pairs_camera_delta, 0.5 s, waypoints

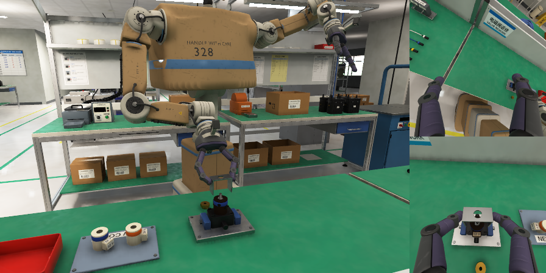R 41 111 670, 21 81 -55, -96 8 -25, 49, tips 0 -33 146, 0 32 146. L 507 -271 894, 10 90 -42, -73 -21 -65, 126, tips 0 75 146, 0 -74 147. Base. Camera 419, 0 -97 -25

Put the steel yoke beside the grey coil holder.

R: position x=-84 y=-2 z=-17 rotation rx=-0.4 ry=+0.3 rz=+0.4 grip=-15 thumb thumb_x=+0 thumb_y=+16 thumb_z=-4 index index_x=+0 index_y=-26 index_z=-8 | L: position x=+0 y=+0 z=+1 | base forward=+0 left=+1 turn_left=+0.1
